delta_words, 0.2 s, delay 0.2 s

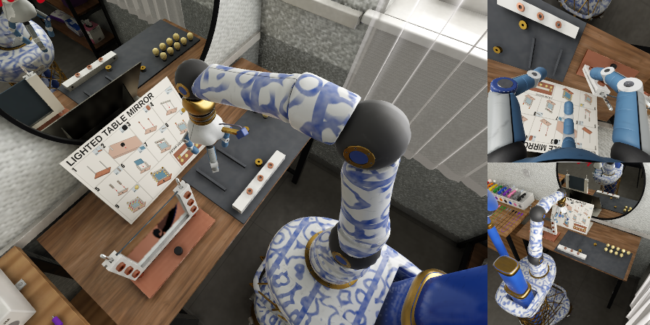R -85 615 390, 3 100 -3, -71 0 -70, 75, tips 0 -46 146, 39 23 146, -39 23 147. Base. Camera 905, 0 86 51, 100 0 0

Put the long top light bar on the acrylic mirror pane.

R right 68 down 36 away 40 tipaway 2 cw 40 open 1t500500500i500500500m500500500 B500500500
